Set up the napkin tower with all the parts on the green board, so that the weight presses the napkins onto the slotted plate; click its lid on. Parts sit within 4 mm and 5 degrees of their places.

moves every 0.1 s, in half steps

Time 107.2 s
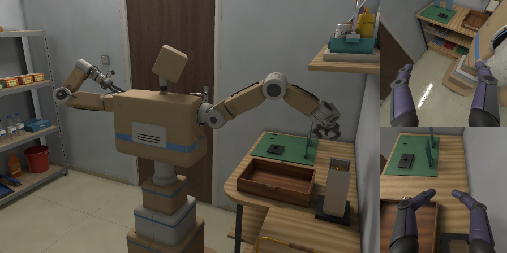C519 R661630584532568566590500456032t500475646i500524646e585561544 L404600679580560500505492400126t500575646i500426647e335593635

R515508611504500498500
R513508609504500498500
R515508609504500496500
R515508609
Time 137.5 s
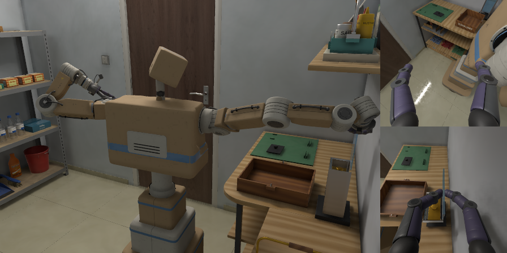C519 R659601518538558572589500454000t500493645i500507646e576575498 L397600645580560506514492401126t500575646i500426647e332593595

hold
hold
R500498502
R500498502498500498500
R498498502499500496500
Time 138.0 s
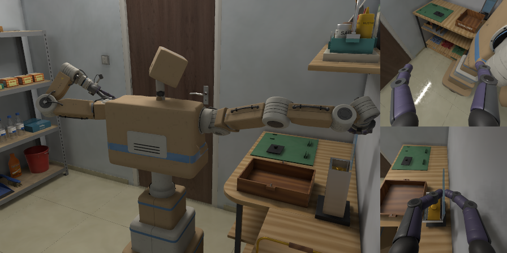C519 R660601518538558572589499454000t500493645i500507646e576575498 L397600645580560506514492401126t500575646i500426647e332593595

R498498502501500496500
R498498500
R500500502500500498500
hold
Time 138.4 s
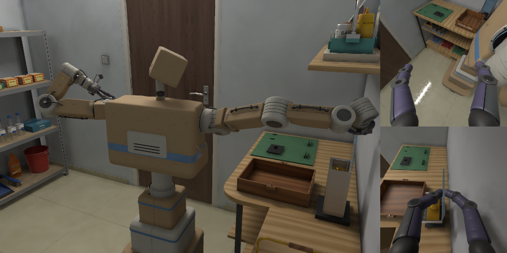C519 R660601518539557572589497454000t500493645i500507646e575575498 L397600645580560506514492401126t500575646i500426647e332593595

hold
hold
hold
R498496502498498498500
